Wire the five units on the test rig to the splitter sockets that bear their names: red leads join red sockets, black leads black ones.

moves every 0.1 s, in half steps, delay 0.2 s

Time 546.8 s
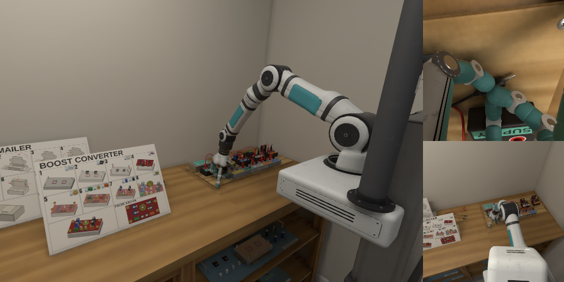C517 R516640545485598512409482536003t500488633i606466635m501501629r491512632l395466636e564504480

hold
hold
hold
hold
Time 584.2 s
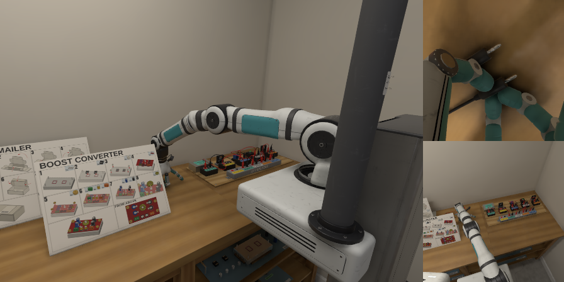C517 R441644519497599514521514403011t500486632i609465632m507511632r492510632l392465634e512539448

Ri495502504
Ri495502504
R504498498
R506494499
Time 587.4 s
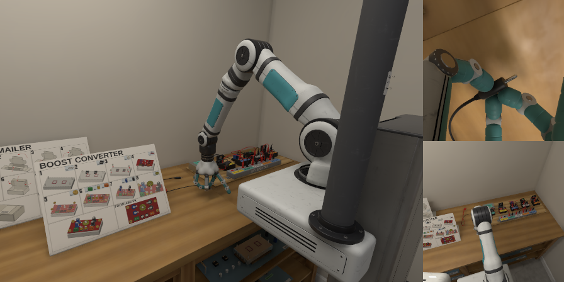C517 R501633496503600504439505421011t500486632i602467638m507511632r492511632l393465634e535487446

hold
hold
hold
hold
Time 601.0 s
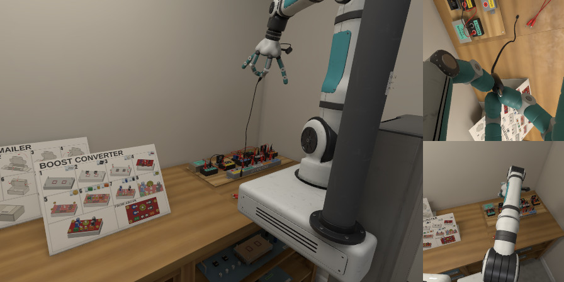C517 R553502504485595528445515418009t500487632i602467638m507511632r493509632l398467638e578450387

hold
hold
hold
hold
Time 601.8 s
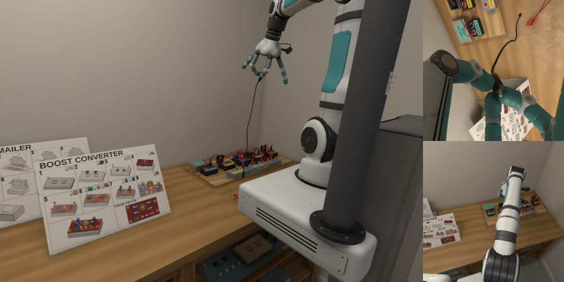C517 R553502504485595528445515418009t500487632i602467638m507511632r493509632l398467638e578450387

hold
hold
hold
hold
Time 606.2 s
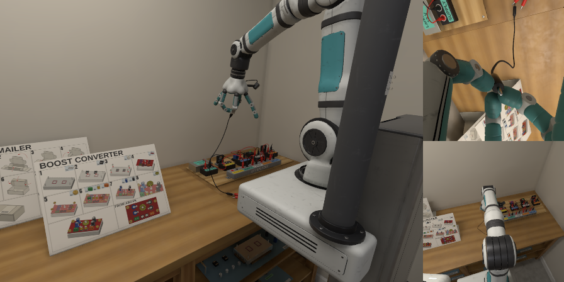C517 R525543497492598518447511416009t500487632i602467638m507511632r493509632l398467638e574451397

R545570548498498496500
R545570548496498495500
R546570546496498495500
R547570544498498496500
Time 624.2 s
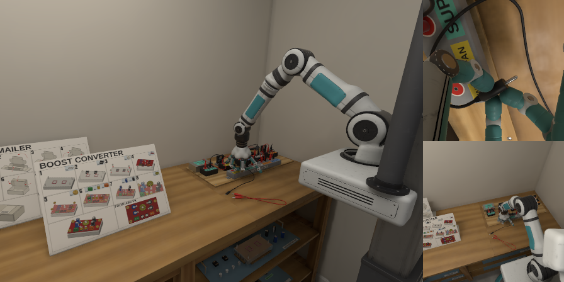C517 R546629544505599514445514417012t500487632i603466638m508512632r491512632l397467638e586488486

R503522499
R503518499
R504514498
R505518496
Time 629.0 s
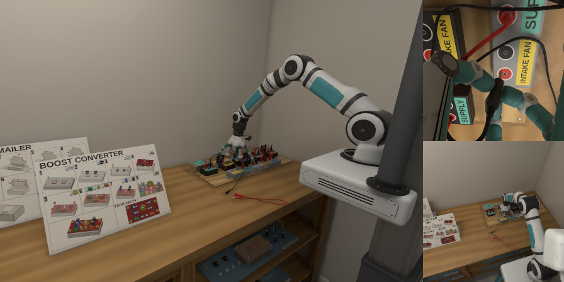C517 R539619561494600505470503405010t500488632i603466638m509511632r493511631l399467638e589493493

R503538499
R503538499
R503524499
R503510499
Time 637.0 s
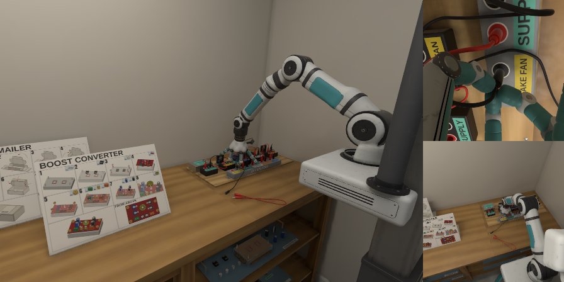C517 R542625561499599514462512408005t500490633i612464630m508510633r495506634l387463629e588493492

R507510497m497496497l505502505
R503516499i498501502l503501502
R503522499t500505497m496495497
R504526498i498501501r502498498l500500499
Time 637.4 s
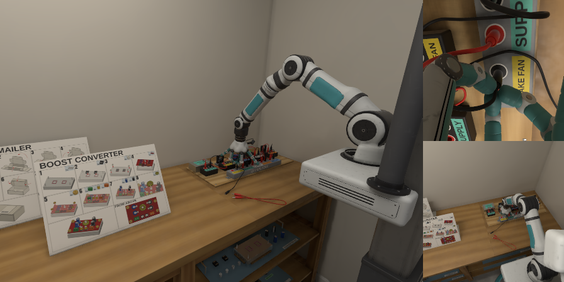C517 R543625561498599514462512408004t500491632i609464633m508510632r495505631l392465634e588493492

R505532496t500506496i498501501m495495497r503498498l504501503
R505538496i499500501m494494496r503497498
R505536496t500507497i495502504
Ri494502505m493492494r504495499l504501503
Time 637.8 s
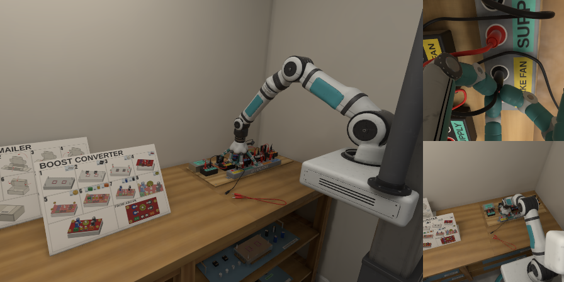C517 R543627561498599514462513409005t500491631i606466634m509511634r495506630l395466635e588494493

Rt500507497i497501502r504495498l504501503
Rt500508496i498500501m493491493
hold
R508520498i496501502m492490492r505494497l502501501
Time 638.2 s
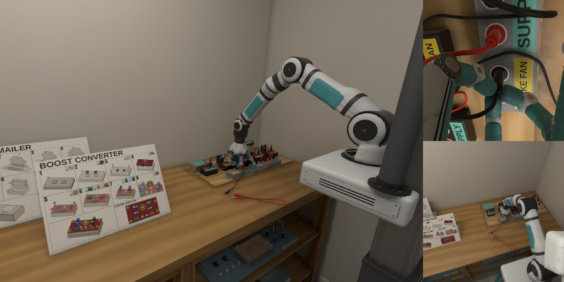C517 R542628561498599514462513409005t500491630i602467638m509511634r495506629l399467639e587495493

R508508498t500509495i496502503
R507502497t500507496i498501501m493491493r504495498l500500499
R506500495t500500499i505498496m497497495r500501500l493498495
R506498495t500492501i512496491m501503498r495507502l489496492
R506494495t500489501m503505498r493510502l489497492
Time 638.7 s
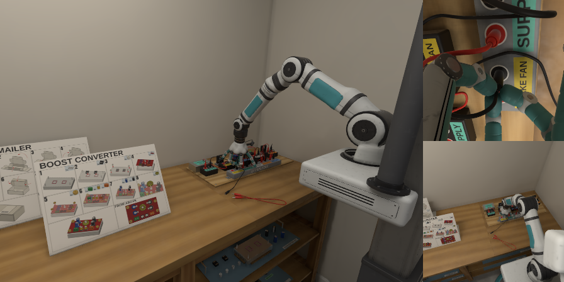C517 R542627561499599514462512408005t500492631i599468640m509511634r495506630l402468640e587494493

R504486498t500495502i509497493m500501500r497505503l491497493
R503482499t500497501m501502500r498504501
R503472499t500496501m502503501r497504501
R503458499t500492500i501500499m505507500r495507500
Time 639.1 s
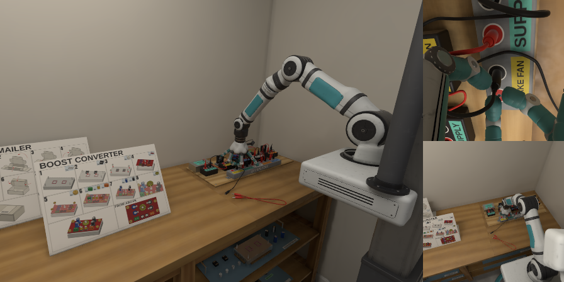C517 R543626560499599514462512408018t500483632i610464631m510514632r490513632l390464632e588493492

R501448498t500489500m507509500r494509500
R501448498t500489500m507510500r493509500
R503456499t500491501m506508501r494508501
R503468499i502499498
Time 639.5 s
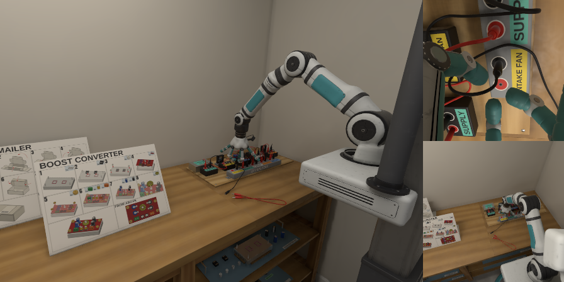C517 R543618560498599514462512408031t500476633i612464630m514519632r486519633l387463629e590488490

R503482499m502502501
Rm501501501
Ri501500499
hold
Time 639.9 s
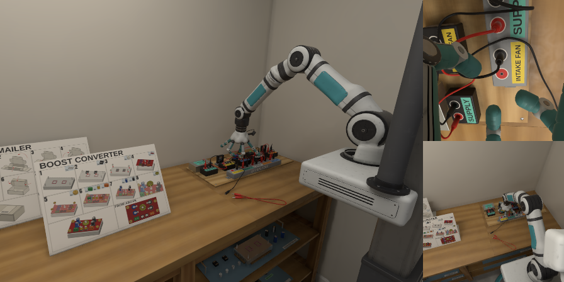C517 R543611560498599514462512408049t500467634i612464630m519526633r481526633l387463629e591485488

hold
R501498488499512502500t500504499m498497499r502497499
R495500475498526503500t500507499m496494499r505494499
R487500455496548507500t500510499m494492499r506491499
R481500436494566508500t500500499m500500499r501499499
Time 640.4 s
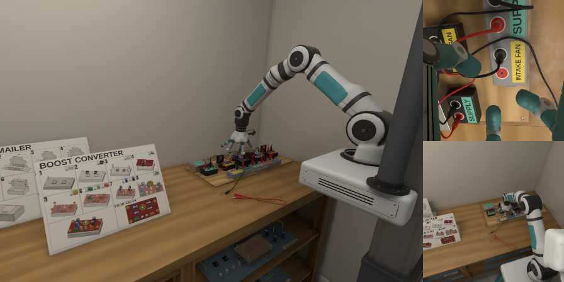C517 R543611559499599513459512410049t500468633i611464631m519526634r481527633l387463629e591484487

R478502425494578508500t500506497i499500500m496494497r504494497l502501502
R476502421493584507500t500504500i502499498m498498500r501499500l500500499
R477502419493586507500t500505501i502499498m497497501r502497501l500500499
R477504419491588506500t500499501m500501501r500501501l499500499
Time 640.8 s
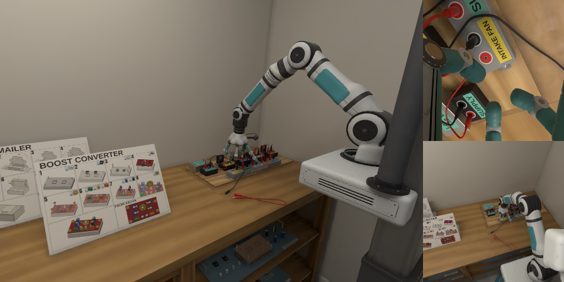C517 R539612547499599511423506436036t500474632i611464631m516521632r485521632l387463629e589481482

R476514421492588504500t500504497i500500499m497496497r503496497l502501502
R476526421493586503500t500501500i501500499m499499500r501499500l499500500
R476546421493586503500t500502499m499498499r501498499l500500501
R477562424493584503500t500505497i500500499m497495497r503496497l504501503
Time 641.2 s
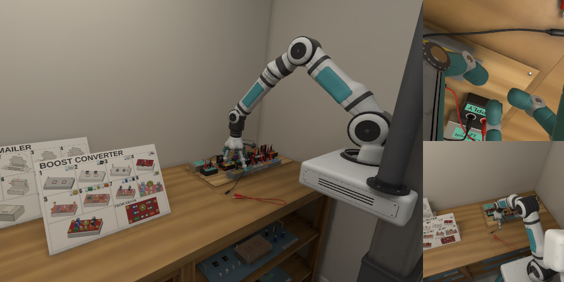C517 R533614530500600506400500496029t500478632i612464630m513519632r487518632l388464629e586479476

R479574428494578501500t500499501i503499497m500500501r500500501l500500499
R482572434494570501500t500501500i502499498m499499500r501499500l500499500
R488556453496552502500t500497503i502499498m502502503r499502503l497499497
R495536472497532501500i504499496
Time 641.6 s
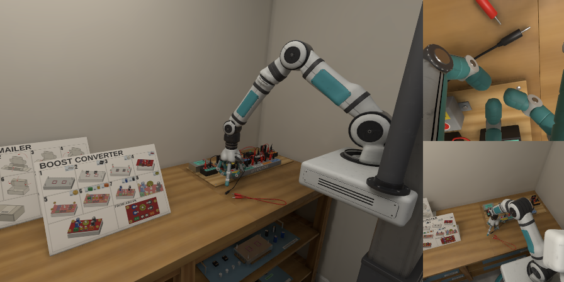C517 R528626513501600501416500554020t500483630i608465633m511515630r489515630l391465632e578484474

R501516488m501501501
R501502496499504502500
R503498499i502499498l498499498
R503498499500500500500l498499498
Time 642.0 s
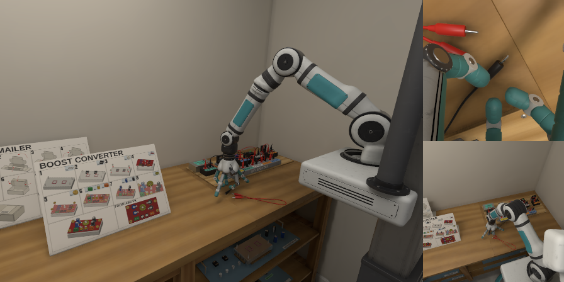C517 R526635506502600499433502574025t500480632i609465632m512516633r488517632l391464632e573489473

hold
Ri504499496l496499496
R503500499
R504514501
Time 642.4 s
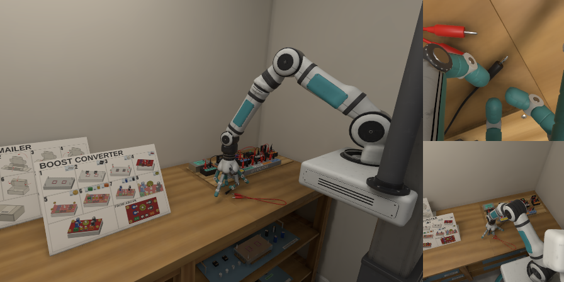C517 R526636506501600499433502575025t500480632i609465633m512517633r488517633l392465633e573489473

R504530501
R503536499
R503532499
R503520499
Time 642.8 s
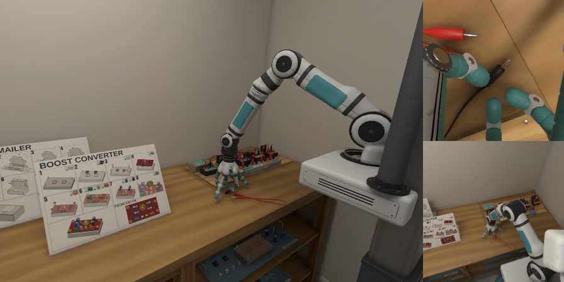C517 R526639506501600499433502575025t500480632i610465632m512517633r488517633l391465633e572491474

R503512499
hold
hold
Rt500502500m499499500r501499500
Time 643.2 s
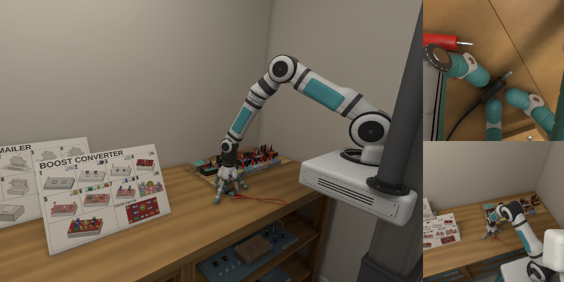C517 R526644506501600499433502575025t500480632i610465632m512516632r488517632l391465633e570495475

Rt500505500m497497500r503496500
hold
Rt500505500m497497501
Rt500505500m498497501r502497501
Rt500505500m498496500r502496500
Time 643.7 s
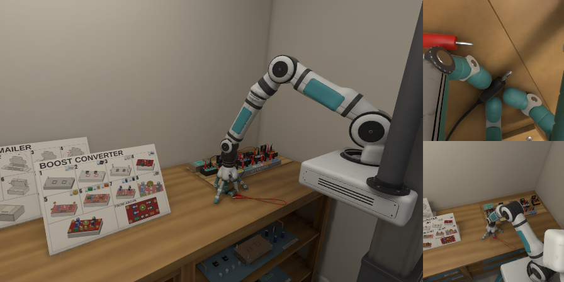C517 R526644506501600499433502575018t500484632i610465632m510514632r490514632l391465633e570495475

Rt500499500m497496500r499500500
Rt500501500m500499500r500499500
Rt500503498i502499498m499499499r501498499l497499497
Ri500499500m500500499l499500499
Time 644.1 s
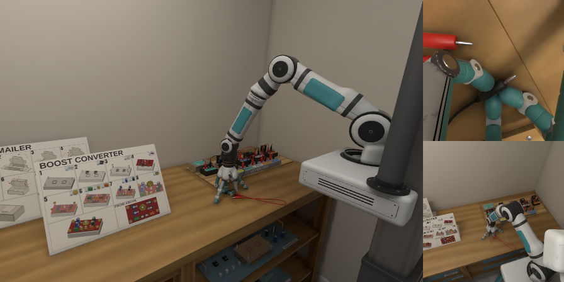C517 R526644506501600499433502575012t500487633i610465632m508511633r491512633l391465633e570495475

Ri499500501l501500500
Ri498500501l501500501
hold
hold
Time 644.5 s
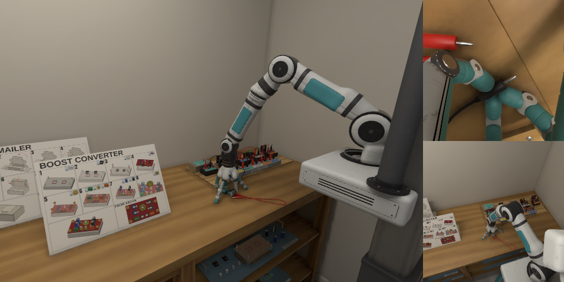C517 R526644506501600499433502575012t500487633i609464633m508511632r491512632l393465634e570495475

R503498499i495502504
R503490499
R503472499500498500500
R505452503500494500500i496502503m500498499l501500501
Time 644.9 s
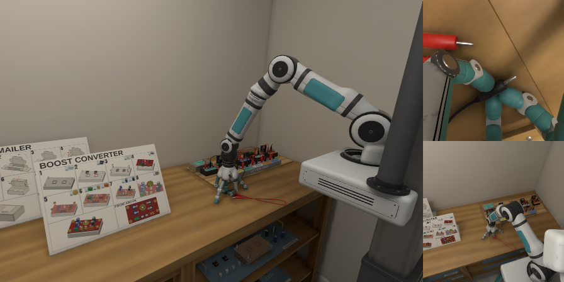C517 R526644506501600499433502574012t500487633i607465634m508512632r491512633l393465634e570495475

R509428511502482501500
R515410525503466499500
R524406540504444498500
R530410552504428498500
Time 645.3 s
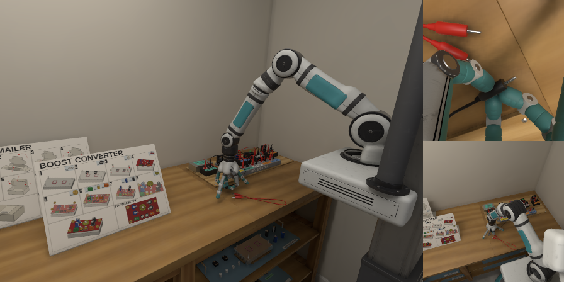C517 R526635507501600499429501570012t500487633i602467638m508511632r491512633l393465635e574488473

R531420557505418496500
R532432560506414495500
R533454559504412493500
R534476560503412492500
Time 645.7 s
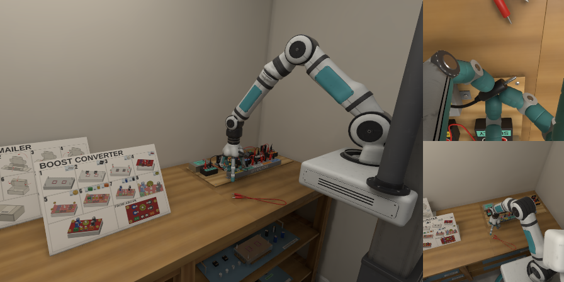C517 R532616517502600503404501528012t500487633i602467638m508511632r491512633l393465635e584477472

R534500560504414491500
R532516560505414489500
R531532557504418491500
R530546552504424491500
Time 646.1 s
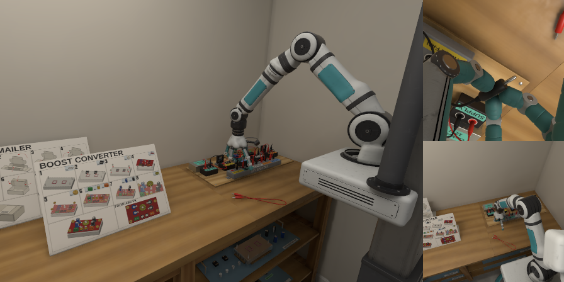C517 R538610530503600508407506464012t500487633i602467638m508511632r491512633l393465635e588476475

R523564537503442492500
R516572523503464495500
R509562511501484498500
R505546503
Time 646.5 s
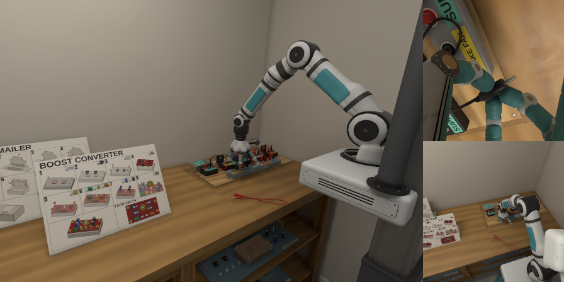C517 R544620541505599512439513422012t500487633i602467638m508511632r491512633l393465635e587483482

R503534499502500501500
R501526498
R501520498t500502499r501497498
R501518498
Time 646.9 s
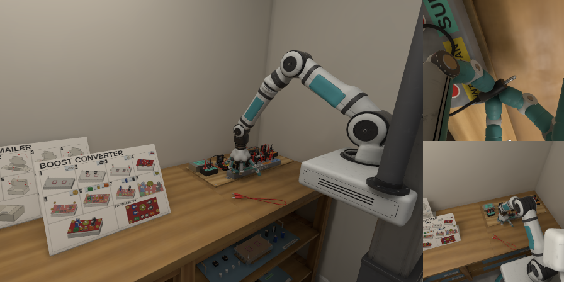C517 R545632543505599513445514418012t500487633i602467638m508511632r491512633l393465635e584490487

R504516498
R505514496
R505516496
R504514493
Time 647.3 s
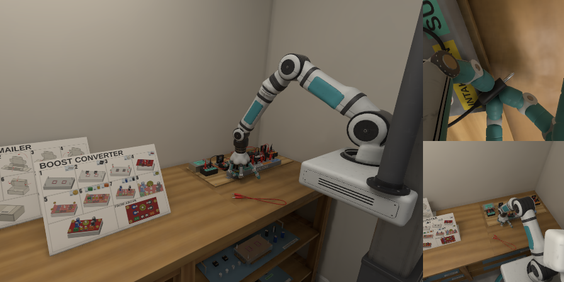C517 R545636543504599514445514418011t500487633i602467638m508511632r493511631l393465635e583493488

R504506493
R506490495
R507460493
R507432493
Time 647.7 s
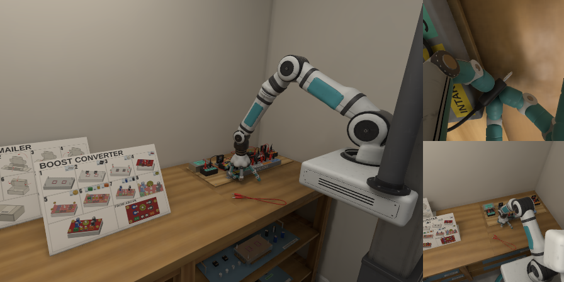C517 R545638541505599514445514418011t500487633i602467638m508512633r493511632l393465635e582494488

R496412507500510500500
R479406524502522501500
R455420549503542502500
R436444570503558502500
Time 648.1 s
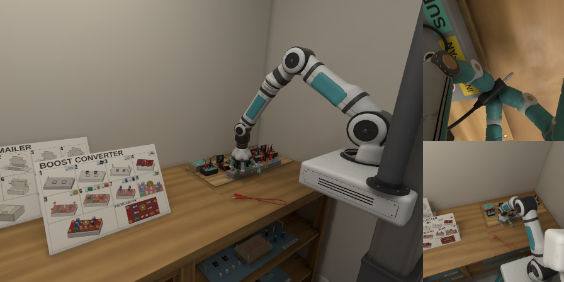C517 R545626541505599514443514419011t500487633i602467638m508512633r492511632l393465635e586485484

R427478579505564503500
R432510575507560504500
R451550554505544503500
R471578531503526502500
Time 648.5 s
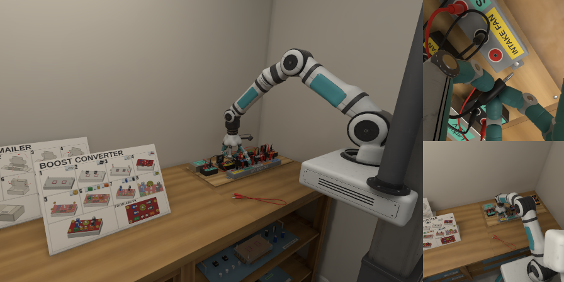C517 R533614554508599514417515447011t500487633i602467638m508512632r492511632l393465635e583491486

R491576513
R501554503502502504500
R504534498
R506526495
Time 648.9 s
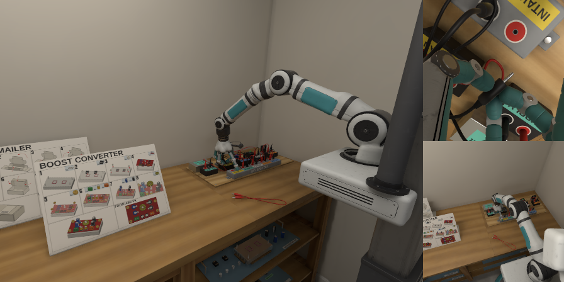C517 R525628562511598514407515467011t500487633i602467638m508512632r492511632l393465635e576508492

R506514492
R507502486
R510492482
R510488482
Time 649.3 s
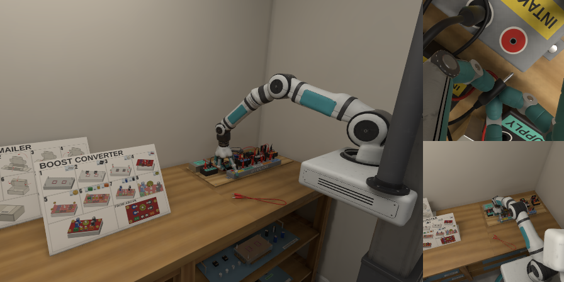C517 R525634562509599514406514468011t500487633i602467638m508512632r492511632l393465635e576511493

R510488482
R508488484
R506482492
R504478498m499499499r501499499
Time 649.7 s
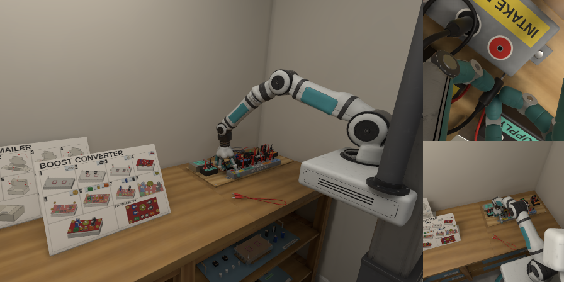C517 R527633558509598515406514468011t500487633i602467638m508511632r492511632l393465635e576507491

R502466501t500502498
R502456501500502500500m499500500
R506440509500512500500
R509428523501524503500
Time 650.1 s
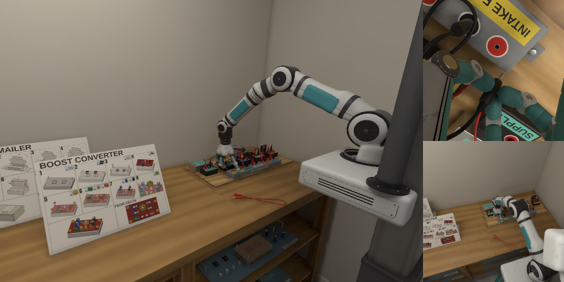C517 R527628557509598515406514468010t500488633i602467638m508510631r492511632l393465635e577503490

R515438546503546507500
R519460564505566511500
R522484575507580512500
R523496581507584512500
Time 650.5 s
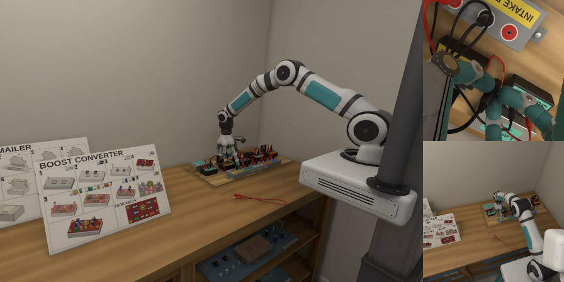C517 R528615562510599514402511486010t500488632i602467638m508510632r492511632l393465635e580498490

R524506579505584513500
R523510573505580513500
R518520558506564509500
R512532539505544506500
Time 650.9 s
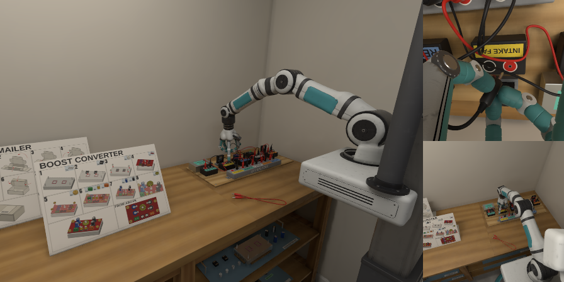C517 R532614579509599512411502545010t500488632i602467638m508510632r492511632l393465635e583508498

R507542519502522504500
R504544505
R503536499
R503522499502500501500
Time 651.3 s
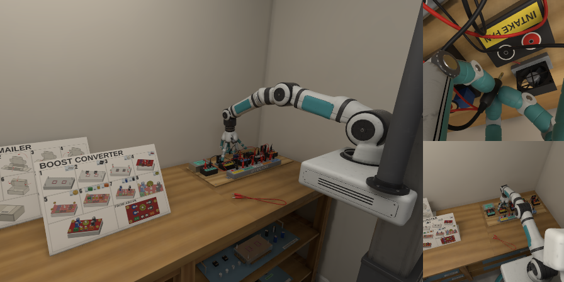C517 R534620588508599512432497573010t500488632i602467638m507510632r492511632l393465635e584521503

R503508499
R504502498
hold
Rt500502499m500498499
